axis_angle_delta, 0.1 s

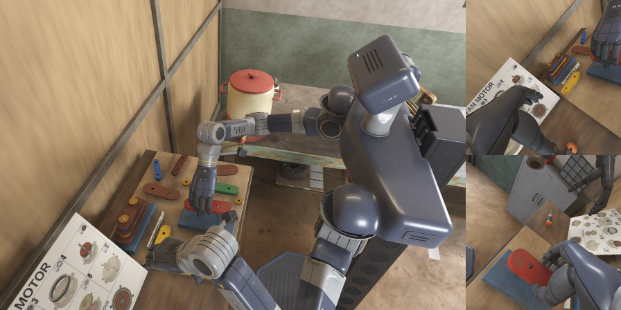R 436 59 117, 0 0 -100, -4 100 0, 38, tips 14 21 124, 20 74 125, 4 74 125, -12 72 122, -28 70 109. L 438 328 216, 0 0 -100, -94 34 0, 96, tips 15 12 123, 21 -106 124, 4 -106 125, -13 -107 122, -28 -104 102. Base. Camera 269 640 912, 12 -72 -69, -98 -20 4

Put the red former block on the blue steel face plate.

right position: 0.0 0.0 0.0; rotation: 0.87 0.04 -0.49 0.1; gripper: 2.3; thumb: 0.2 3.3 -1.0; index: 0.0 -1.8 -0.5; middle: 0.0 -1.0 -0.3; ring: 0.0 -0.4 -0.1; little: 0.0 0.0 0.0
left position: 0.0 0.0 0.0
base: 0.0 0.0 0.0
